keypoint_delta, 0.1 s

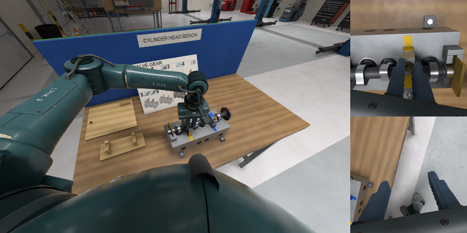R 472 178 190, 20 95 25, 76 1 -65, 58. L 67 408 306, 1 100 -1, -99 1 -10, 12. Base. Head 10 49. Camera 567, 0 75 66, 100 0 0

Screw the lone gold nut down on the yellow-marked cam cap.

L500500500485500498515500502
